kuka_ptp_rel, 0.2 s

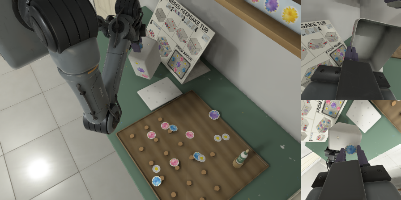R joints -4 5 -33 131 3 -108 81, 354 -52 290, 24 14 -96, -72 -64 -28, 37. L joints 27 36 -73 76 0 41 19, 459 25 177, 29 -96 -1, -92 -28 -28, 2. Torso joints 607. Base. Camera -89 -654 923, 38 45 -81, 76 -66 -1

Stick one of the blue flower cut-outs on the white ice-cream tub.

R: PTP_REL {A1 -0.39, A2 0.20, A3 -0.07, A4 -1.72, A5 0.08, A6 2.15, A7 -0.02}
R: GRIP(33.8)
L: GRIP(0.4)
